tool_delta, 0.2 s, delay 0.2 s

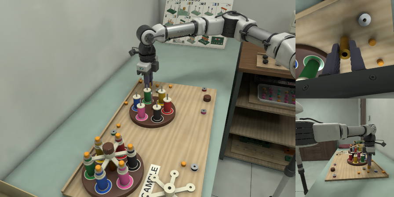R -21 522 836, 0 100 0, 45 0 89, 18. Base. Camera 576, -3 58 81, 100 5 0

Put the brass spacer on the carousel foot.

R495493458500500500482 B500500500
